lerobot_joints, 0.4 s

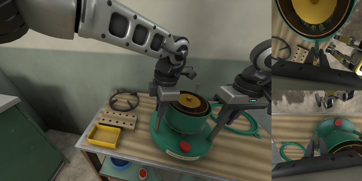R joints 86 87 -69 132 -78 103 54, 292 -333 184, 0 0 -100, 14 99 0, 17. L joints 128 -17 -118 76 -41 68 157, 367 -141 186, 0 0 -100, -99 11 0, 17. Torso joints 385. Base. Camera 126 -15 456, 81 -14 -58, -17 -99 0
{"right_j1.pos": 86.0, "right_j2.pos": 87.4, "right_j3.pos": -68.7, "right_j4.pos": 131.6, "right_j5.pos": -78.5, "right_j6.pos": 103.1, "right_j7.pos": 53.6, "right_grip.pos": 16, "left_j1.pos": 128.4, "left_j2.pos": -17.1, "left_j3.pos": -117.9, "left_j4.pos": 75.7, "left_j5.pos": -40.8, "left_j6.pos": 68.3, "left_j7.pos": 156.7, "left_grip.pos": 16, "t1.pos": 385.4, "forward.pos": 0.0, "left.pos": 0.0, "turn_left.pos": 0.0}

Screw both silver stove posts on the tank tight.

{"right_j1.pos": 85.3, "right_j2.pos": 87.4, "right_j3.pos": -68.0, "right_j4.pos": 131.6, "right_j5.pos": -78.4, "right_j6.pos": 103.1, "right_j7.pos": 104.4, "right_grip.pos": 8, "left_j1.pos": 121.8, "left_j2.pos": -14.3, "left_j3.pos": -110.4, "left_j4.pos": 75.6, "left_j5.pos": -51.5, "left_j6.pos": 73.5, "left_j7.pos": 111.6, "left_grip.pos": 9, "t1.pos": 385.6, "forward.pos": 0.0, "left.pos": -0.1, "turn_left.pos": 0.0}
